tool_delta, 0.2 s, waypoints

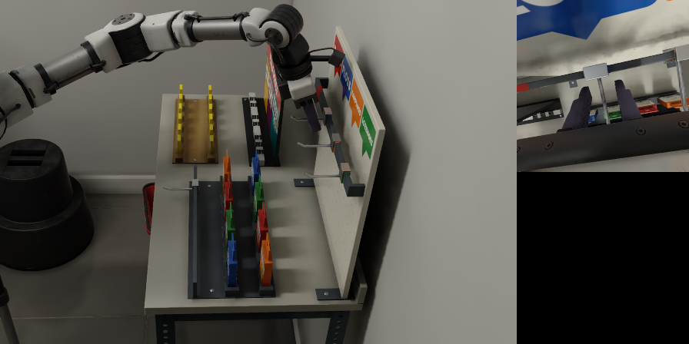R 160 694 1090, 38 93 2, 8 -1 -100, 34. Base. Camera 971, 4 61 79, 100 -6 0

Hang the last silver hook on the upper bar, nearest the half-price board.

R495500496500501500500 B500500500
